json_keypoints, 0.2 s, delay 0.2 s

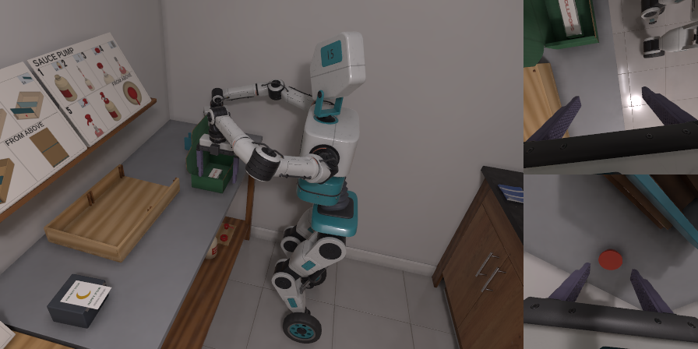R 674 -370 59, 19 -33 -93, 87 50 0, 85. L 441 252 192, 0 0 -100, -100 0 0, 128. Base. Camera 86 1314 972, 14 -82 -56, -97 -22 8
{"right": {"points": [651.6, -330.1, 170.3, 628.5, -395.5, 59.3, 719.3, -343.7, 59.1]}, "left": {"points": [441.1, 252.5, 312.3, 367.2, 252.2, 192.2, 515.2, 252.1, 192.4]}, "base": [0.0, 0.0, 0.000]}

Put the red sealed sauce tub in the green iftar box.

{"right": {"points": [650.1, -331.0, 143.7, 627.0, -396.4, 32.7, 717.8, -344.6, 32.5]}, "base": [0.1, -0.1, 0.000]}
